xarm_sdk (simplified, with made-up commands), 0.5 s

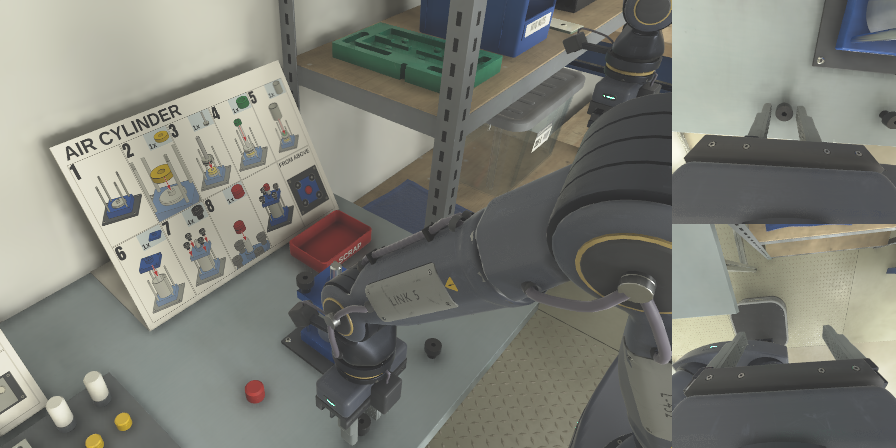R 329 -235 207, 0 0 -100, 0 -100 0, 110. L 379 285 25, 0 0 -100, 0 -100 0, 36. Base. Camera 141 588 650, 53 -58 -62, -74 -67 -1
right.set_servo_cartesian([329.0, -234.9, 206.6, 180.0, 0.1, 0.0])
right.set_gripper_position(850)
left.set_servo_cartesian([379.2, 284.9, 24.8, 180.0, -0.1, -0.1])
left.set_gripper_position(275)
base.move(0.0, 0.0, 0.0)

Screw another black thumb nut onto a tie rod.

right.set_servo_cartesian([328.9, -235.1, 206.6, 180.0, 0.1, 0.0])
left.set_servo_cartesian([380.1, 284.9, 25.1, 180.0, 0.0, -0.1])
left.set_gripper_position(0)
base.move(-0.1, 0.0, 0.0)
